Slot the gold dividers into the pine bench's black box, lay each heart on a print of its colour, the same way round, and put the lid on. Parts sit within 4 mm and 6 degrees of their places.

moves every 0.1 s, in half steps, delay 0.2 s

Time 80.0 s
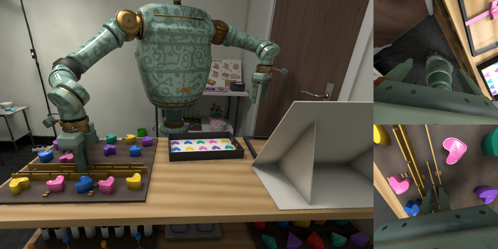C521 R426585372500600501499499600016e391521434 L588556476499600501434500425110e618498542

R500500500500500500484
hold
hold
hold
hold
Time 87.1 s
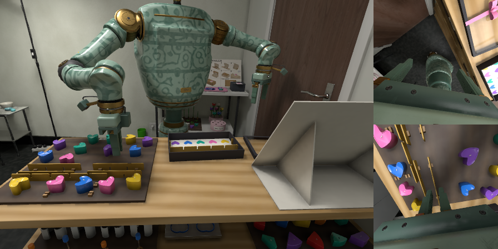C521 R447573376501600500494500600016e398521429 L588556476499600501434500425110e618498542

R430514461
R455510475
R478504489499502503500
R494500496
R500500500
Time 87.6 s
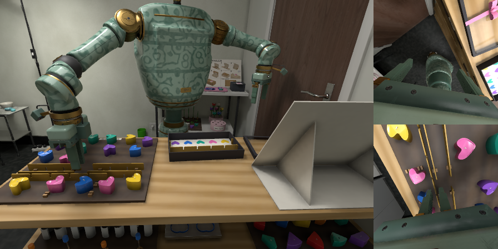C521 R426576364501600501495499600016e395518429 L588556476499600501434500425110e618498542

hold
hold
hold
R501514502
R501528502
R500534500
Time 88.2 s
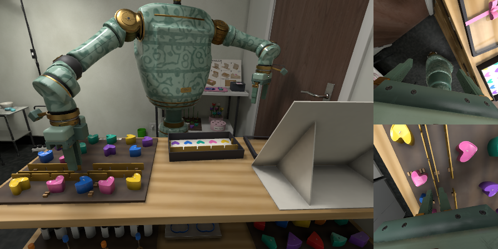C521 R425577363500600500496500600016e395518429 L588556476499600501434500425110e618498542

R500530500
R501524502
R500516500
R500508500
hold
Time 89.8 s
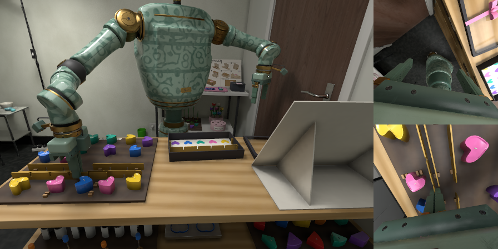C521 R425583363500600500496500600001e397522429 L588556476499600501434500425110e618498542

R543456526
R568478539
R588492553502498499500
R602498560
R608500564
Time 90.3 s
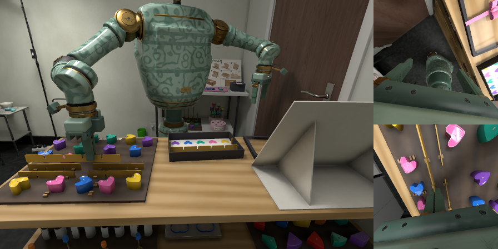C521 R436573370500600500495500600001e395519429 L588556476499600501434500425110e618498542

R608500564500498500500e543528494
R607500562500496500500e551530492
R605500563e556526490
R605498563502498499500e562522488
R608498564e569522489
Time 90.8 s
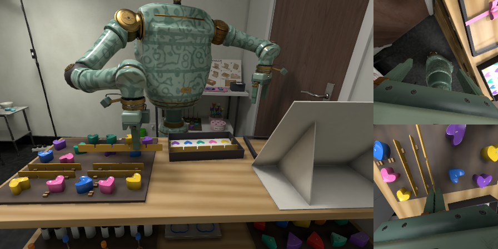C521 R465573386499600500493500600001e404525428 L588556476499600501434500425110e618498542

R605500563502498499500e574520492
R605500563e579516494
R605498563499498498500e585514496
R608498564499496498500e591514500
R608502564e595512507
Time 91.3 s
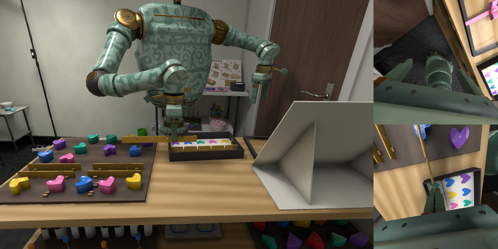C521 R493573403500600500492500600001e423530425 L588556476499600501434500425110e618498542

R605504561e595508516
R599510559500498500500e591508523
R588512553e582506527
R563512539
R539506523
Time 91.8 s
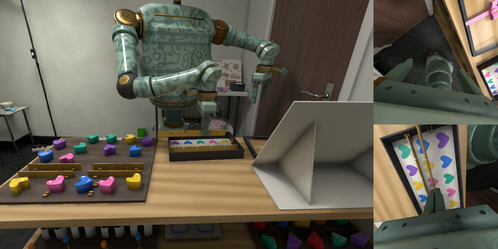C521 R523575421499600500489500599001e453533429 L588556476499600501434500425110e618498542

R517504510
R504500505501498497500
hold
hold
R499508498
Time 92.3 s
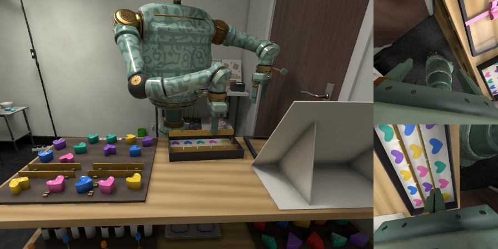C521 R529576424500600500489500599001e458533431 L588556476499600501434500425110e618498542

R499516498
R500520500
R501520502
R501522502
R498524501
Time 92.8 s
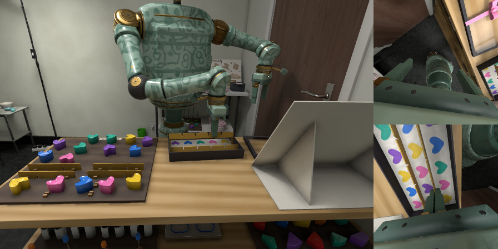C521 R529580424500600500488500599001e458534433 L588556476499600501434500425110e618498542

R498522501
R498520501
R501518502
R500516500
hold
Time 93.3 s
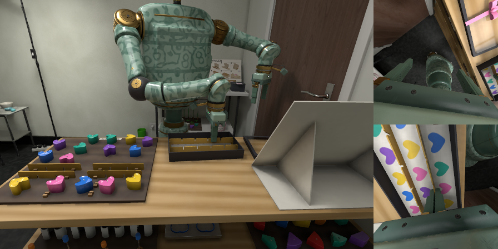C521 R529586424500600501489500599001e457536435 L588556476499600501434500425110e618498542

hold
hold
R498504501499500503512
hold
hold
hold
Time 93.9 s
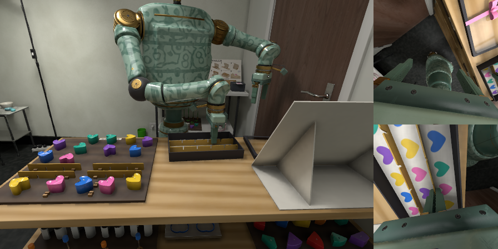C521 R529587424500600500488500599014e457536435 L588556476499600501434500425110e618498542

hold
hold
hold
R500484500
R497464499
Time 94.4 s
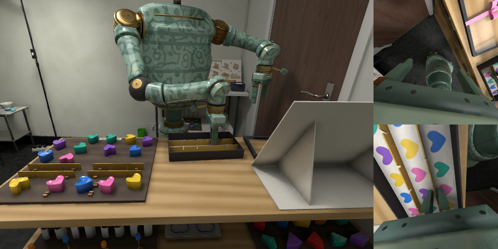C521 R529588424500600500488500599013e457536435 L588556476499600501434500425110e618498542

R491444495
R481434490
R458446476500502500500
R432468461e440494475
R413488449502502499500
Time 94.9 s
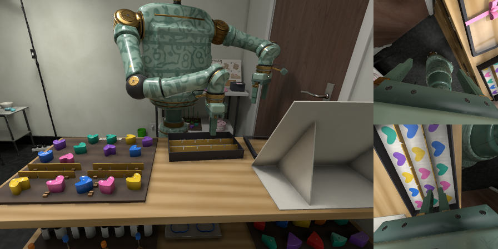C521 R526575423500600500488500599013e456533431 L588556476499600501434500425110e618498542

R399498442502502499503
R392500436501502502500
R392500436501504502500e409492494
R395500439e415492502
R395500439500502500500e416488506
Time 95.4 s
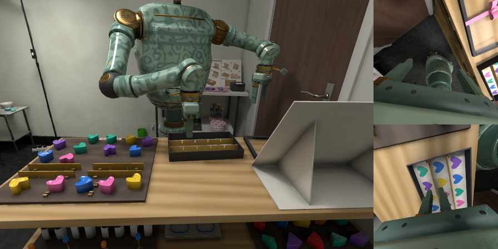C521 R501573407500600500491500600016e434532425 L588556476499600501434500425110e618498542

R393500438498502501500e421482506
R393502438e426482508
R395504437500504500500e435480511
R395506437e442482512
R401510441
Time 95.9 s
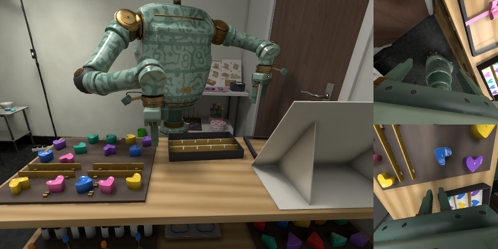C521 R473573391501600500493500600016e412528427 L588556476499600501434500425110e618498542

R410514448499502503500
R435512462
R461508477498502501500
R481504490
hold
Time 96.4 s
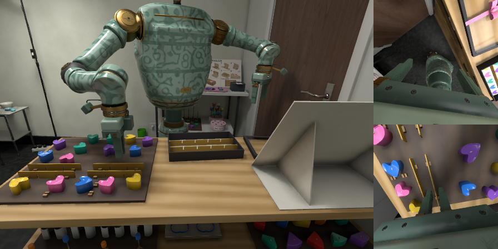C521 R450576377500600500495500600016e400524429 L588556476499600501434500425110e618498542

hold
hold
hold
R501514502
R502530499
R502536499500502500500
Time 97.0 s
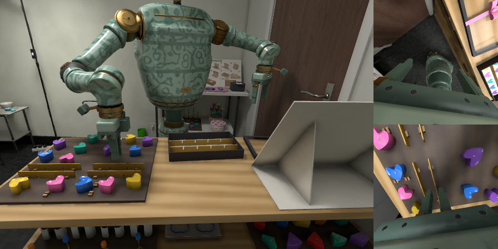C521 R449577376500600500495500600016e400524430 L588556476499600501434500425110e618498542

R500532500
R499524503
R499516503
R500508500
hold
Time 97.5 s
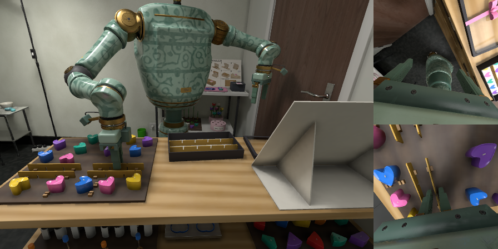C521 R449585377500600500496500600016e402527431 L588556476499600501434500425110e618498542

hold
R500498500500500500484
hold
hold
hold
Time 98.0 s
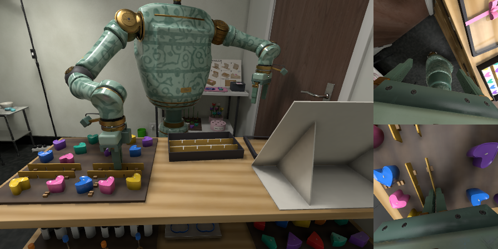C521 R449586377500600500496500600002e402527431 L588556476499600501434500425110e618498542

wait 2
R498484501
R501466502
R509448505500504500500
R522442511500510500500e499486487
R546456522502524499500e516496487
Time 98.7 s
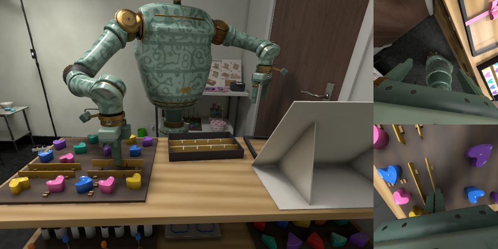C521 R449581377500600500496500600001e401526431 L588556476499600501434500425110e618498542

R573478535502536499500
R597494547500546500500
R612498554500554500500
R618498556502558499500e576520484
R616498557502558499500e582520489
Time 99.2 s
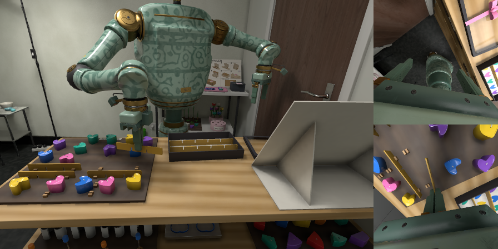C521 R467573385500600499527501596002e407525427 L588556476499600501434500425110e618498542

R616500557502558499500e587516491
R616500557500558500500e590512494
R615498555499556498500e592508497
R615498555499558498500e597506504
R616502557502558499500e603504510
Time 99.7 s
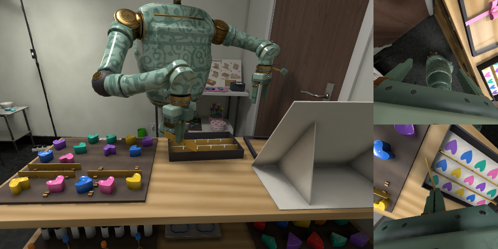C521 R498574400499600500572501570001e429530424 L588556476499600501434500425110e618498542

R613504556502556499500e603500519
R607508552499554498500e597498526
R597512547499550498500e588498531
R570512534499536498500
R544508523499522498500
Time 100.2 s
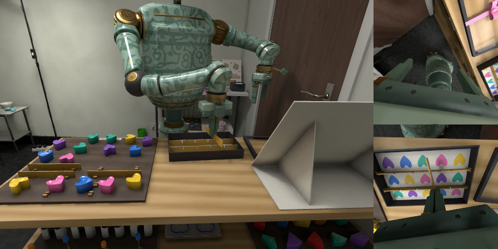C521 R531575415499600500598501521001e461530429 L588556476499600501434500425110e618498542

R518504508499510498500
hold
hold
hold
R498508501
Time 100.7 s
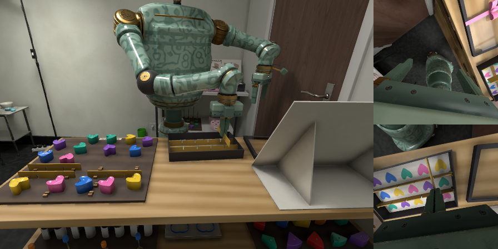C521 R537577418500600499599500511001e466529432 L588556476499600501434500425110e618498542

R498518501
R498524501
R500524500
R500526500
R500526500
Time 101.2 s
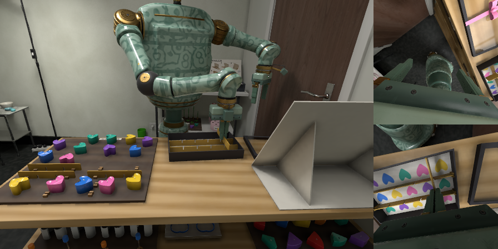C521 R537581418500600500599500511001e466531433 L588556476499600501434500425110e618498542

R498526501
R499526503
R498524501
R498520501
R497518499
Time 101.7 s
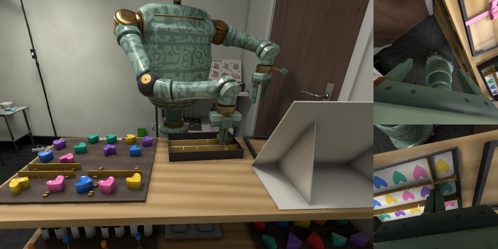C521 R537587418500600500599500511001e466532434 L588556476499600501434500425110e618498542

hold
hold
R497510499
R497502499500500500512
hold
R500500500
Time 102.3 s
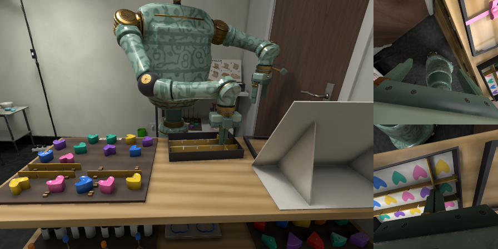C521 R537587418500600500599500511013e466532434 L588556476499600501434500425110e618498542

hold
hold
hold
R498484501 L500500500
R497464499
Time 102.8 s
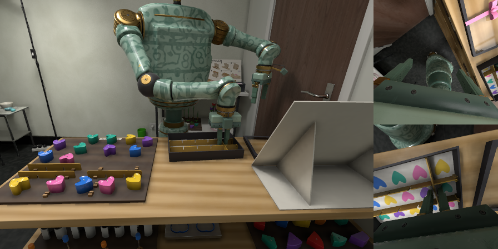C521 R537587418500600500599500512013e466532434 L588556476499600501434500425110e618498542

R492444497500496500500
R484434492500492500500
R461448477501480502500
R435470462501468502500
R413488449500458500500
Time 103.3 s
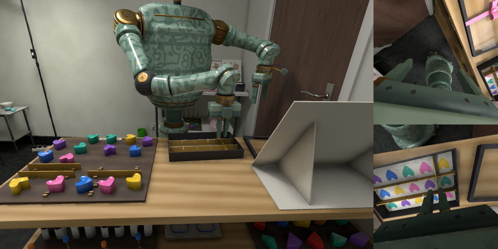C521 R533574416500600499598500519013e462530430 L588556476499600501434500425110e618498542

R401498443500452500503
R396500441501450502500
R397500442501450502500e416500489
R399500442501450502500e419500496
R398502440500450500500e421496497
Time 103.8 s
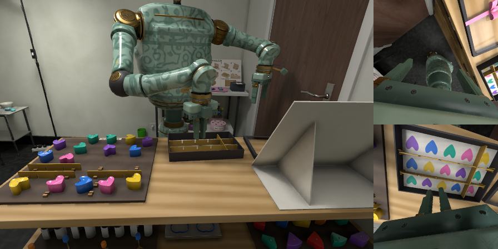C521 R510573403501600500584500554016e444530424 L588556476499600501434500425110e618498542

R398500440500450500500e425490500
R396500441498450501500e430488502
R400500444498450501500e437488504
R399500442499450503500e441486504
R401502441501450502500e448486504
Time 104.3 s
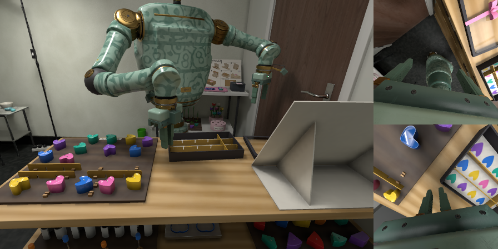C521 R483573387501600500551500586016e423528424 L588556476499600501434500425110e618498542

R399506442500450500500e453488506
R404512444498452501500
R415514450498458501500
R438512465498468501500
R461508479498480501500
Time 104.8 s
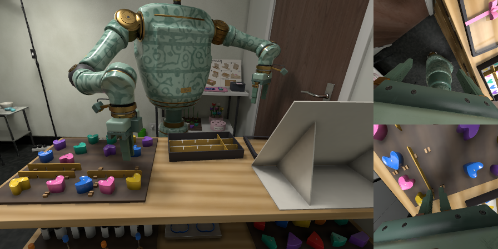C521 R457575371500600501508499600016e409525425 L588556476499600501434500425110e618498542

R481504490
hold
hold
hold
hold
R501514502500498500500
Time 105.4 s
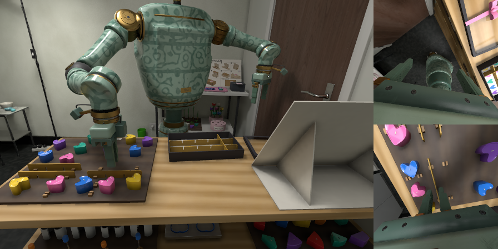C521 R449576367500600500496500600016e407524425 L588556476499600501434500425110e618498542

R501530502
R500536500
R500532500
R501524502
R501516502
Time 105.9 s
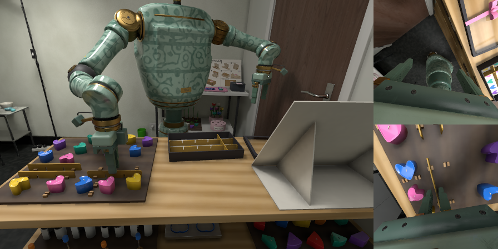C521 R449583367500600500495500600016e408526426 L588556476499600501434500425110e618498542

R500508500
hold
R500500500
R500500500500500500484
hold
hold
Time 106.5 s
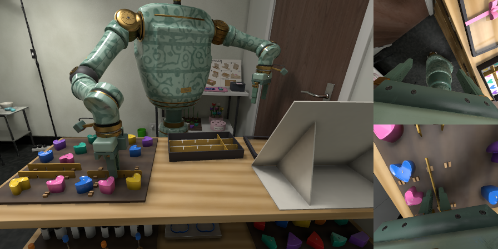C521 R449586367500600500495500600016e409527427 L588556476499600501434500425110e618498542

hold
hold
hold
R498484501
R501466502500502500500
R507448506500504500500
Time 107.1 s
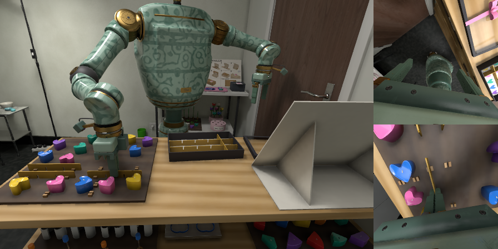C521 R449585367500600500495500600001e409526427 L588556476499600501434500425110e618498542

R516440513500510500500
R539456527500524500500
R562480542502536499500
R583494557502546499500e530516499
R595496563500554500500e540520499
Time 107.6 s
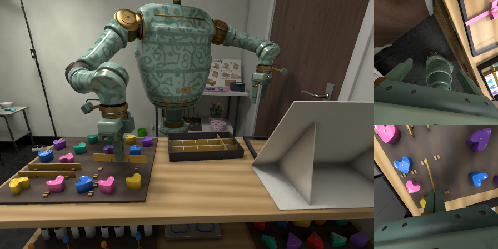C521 R457574373500600500512500599001e408524425 L588556476499600501434500425110e618498542

R601498567502558499500e549518498
R598498566502558499500e552516494
R599500568502558499500e556514495
R599500568502558499500e563514496
R598498566500558500500e568512498
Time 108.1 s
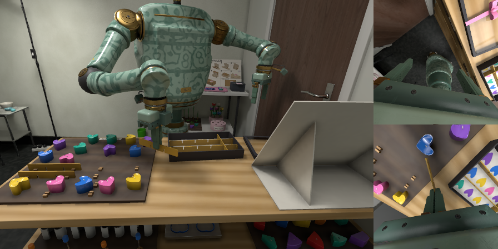C521 R481573388500600500555500584001e417528425 L588556476499600501434500425110e618498542

R598500566500558500500e574510500
R598502566502558499500e577508503
R598504566502558499500e580508511
R589508561499554498500e576510517
R581512556499548498500e571510521
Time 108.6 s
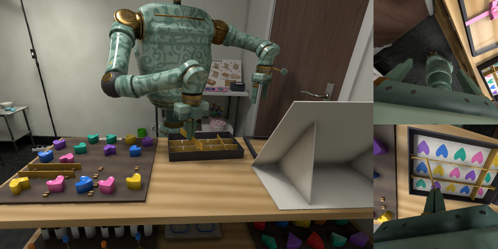C521 R510574407500600500592500539001e441531425 L588556476499600501434500425110e618498542

R558512541502534499500
R536508526502522499500
R515504511499512498500
R503500503
hold
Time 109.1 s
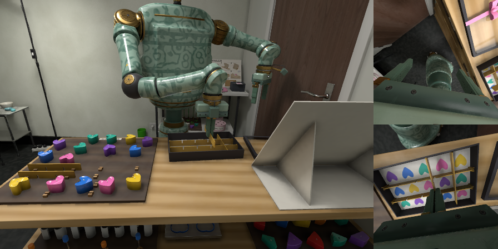C521 R524577417500600500599500512001e453532428 L588556476499600501434500425110e618498542

R500498500
R500500500
R500508500500498500500
R497518499
R498522501
R500524500
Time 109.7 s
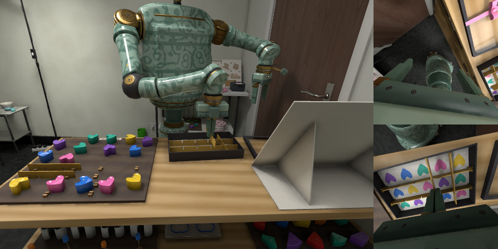C521 R524577417500600500599500512001e453533429 L588556476499600501434500425110e618498542

R500526500
R500526500
R499526503
R499526503
R498524501
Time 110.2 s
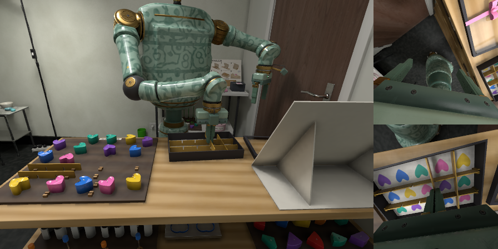C521 R524585417500600500599500512001e453535432 L588556476499600501434500425110e618498542

R498520501
R498516501
hold
hold
R498510501
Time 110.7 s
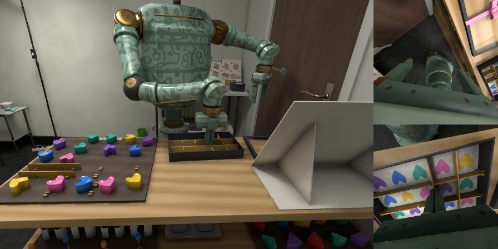C521 R524587417500600500599500512001e453536432 L588556476499600500434500425110e618498542

R498502501500500500512
R498500501
hold
hold
hold
hold
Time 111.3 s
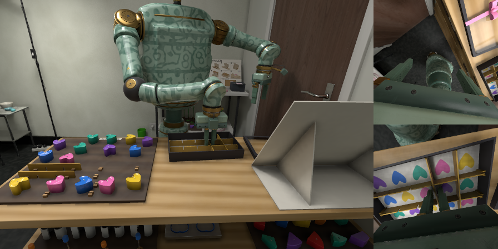C521 R524587417500600500599500512013e453536432 L588556476499600501434500425110e618498542

R500484500
R498466501
R490444497500496500500
R480432493500492500500
R455448479500484500500
